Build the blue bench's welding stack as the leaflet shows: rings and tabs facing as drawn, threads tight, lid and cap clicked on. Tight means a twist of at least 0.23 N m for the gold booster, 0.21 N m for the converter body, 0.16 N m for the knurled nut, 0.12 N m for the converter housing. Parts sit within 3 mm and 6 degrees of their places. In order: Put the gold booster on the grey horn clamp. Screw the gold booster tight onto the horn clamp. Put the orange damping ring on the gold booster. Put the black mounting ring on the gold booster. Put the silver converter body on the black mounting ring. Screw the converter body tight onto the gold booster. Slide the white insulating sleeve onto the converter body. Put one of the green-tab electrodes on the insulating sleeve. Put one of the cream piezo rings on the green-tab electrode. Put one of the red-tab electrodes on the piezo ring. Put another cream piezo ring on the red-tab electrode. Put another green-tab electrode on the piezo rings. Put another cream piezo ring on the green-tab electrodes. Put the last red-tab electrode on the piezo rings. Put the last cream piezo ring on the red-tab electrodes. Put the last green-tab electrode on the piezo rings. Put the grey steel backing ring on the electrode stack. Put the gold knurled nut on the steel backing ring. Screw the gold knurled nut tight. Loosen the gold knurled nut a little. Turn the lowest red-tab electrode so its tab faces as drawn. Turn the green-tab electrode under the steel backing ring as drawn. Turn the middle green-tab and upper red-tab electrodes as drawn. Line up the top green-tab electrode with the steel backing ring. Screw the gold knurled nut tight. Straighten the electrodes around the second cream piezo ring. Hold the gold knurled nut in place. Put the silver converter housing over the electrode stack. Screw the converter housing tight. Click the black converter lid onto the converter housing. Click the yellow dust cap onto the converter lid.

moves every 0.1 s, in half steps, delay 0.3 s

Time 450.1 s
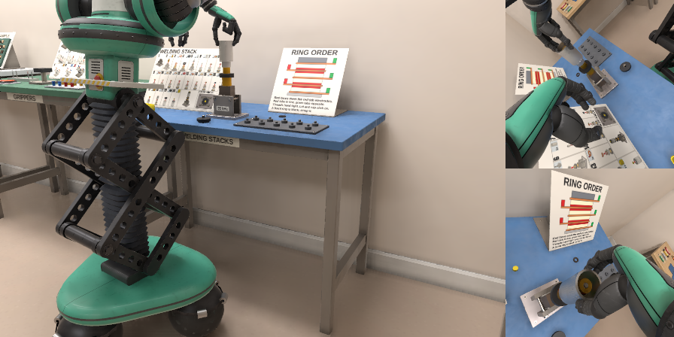C517 R477497668500600501600500496047t514513624i524575625m506575625r490543556l478542551e495432598 L422498706500600500420500561036t515479624i524427626m506428625r490460566l479461560e334480693

R500500500498518501500t508519497m499490497
Re493496504
R498498501500502500500
R498498501
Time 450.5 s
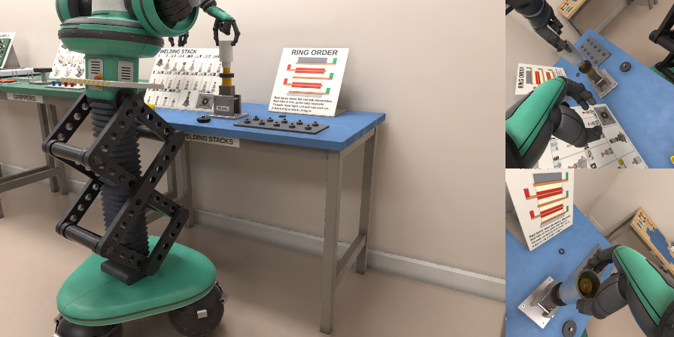C517 R477497668500600501595500470047t513513624i524575625m507575625r490543556l478542551e491431602 L422498706500600500420500561036t515479624i524427626m506428625r490460566l479461560e334480693

Rt508518498i498491499m499491498
Rt504509499i499496499m500496499
Rt500499500i501500500m501500500
Ri500501500m500501500
Rt500498500i500501500m500501500
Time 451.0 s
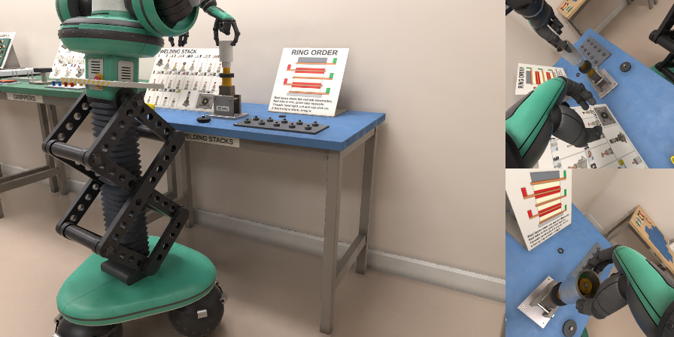C517 R477497668500600501595500470048t514513624i524576625m506576625r490543556l478542551e490430602 L422498706500600500420500561036t515479624i524427626m506428625r490460566l479461560e334479693

Rt500498500i500502500m500502500
Rt500497500i500503500m500503500
Rt501496500i500507500m500508500r500498504l500499503
Rt501498500i499506500r500499504
Rt501500500m500504500r500497504l501497504
Rr500499505l501498503
Rl501499503
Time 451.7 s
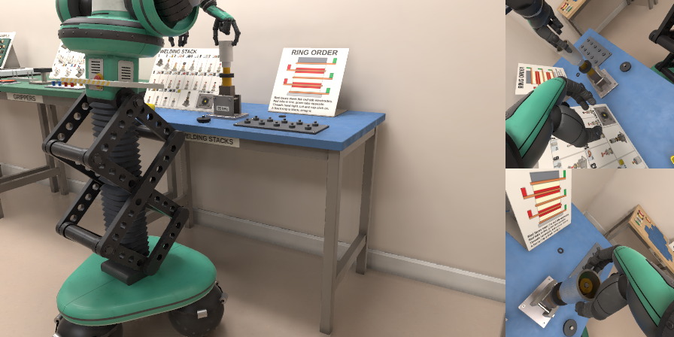C517 R477497668500600501595500469060t514508624i524582626m506583626r490541558l478541553e490430602 L422498706500600500420500561036t515479624i524427626m506428625r490460566l479461560e334479693

Rt501500500r500501503
R500500500500472500500r500500502l500500502
R501500502500430500500t501501500m500499500r500500502l500500502
R501498502500400500500t500506500i500495500m500495500e545490437
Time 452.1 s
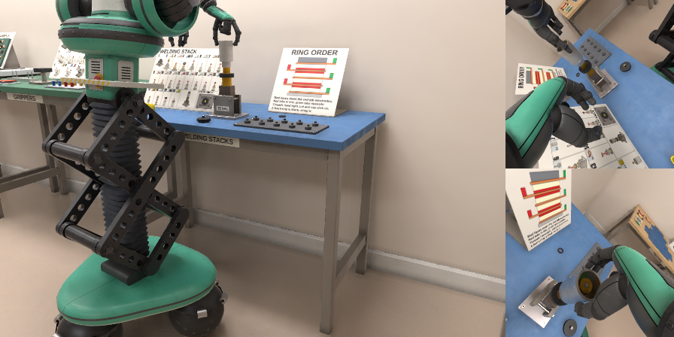C517 R477497668500600501595500469061t514509624i524584626m506585626r490540563l479539557e490430602 L422498706500600500420500561036t515479624i524427626m506428625r490460566l479461560e334479693

R500498500500392500500
R499498498502418499500t500505500i500495500m500495500
R499498498502458499500t500499500i500495500m500495500
Ri500495500m500494500
